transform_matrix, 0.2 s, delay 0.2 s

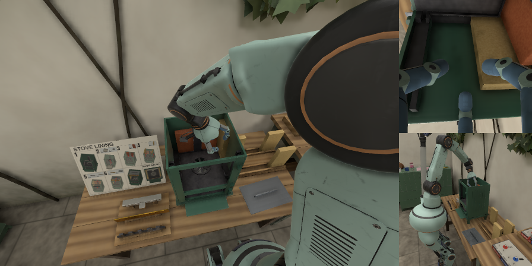R 401 59 396, 10 -46 -88, 88 -37 29, 46, tips 0 -31 147, 27 15 147, -27 15 147. Base. Head -10 49. Camera 48 196 875, 64 -12 -76, -18 -98 0
matrix: 0.458 0.883 0.103 0.401 0.810 -0.367 -0.458 0.059 -0.367 0.293 -0.883 0.396; gripper: 0.046; thumb: 0.000 -0.031 0.147; index: 0.027 0.015 0.147; middle: -0.027 0.015 0.147
base: 0.000 0.000 0.000
head: -0.182 0.858

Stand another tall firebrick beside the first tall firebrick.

matrix: 0.368 0.926 0.085 0.408 0.867 -0.308 -0.391 -0.002 -0.336 0.217 -0.917 0.466; middle: -0.026 0.016 0.147
head: -0.185 0.857
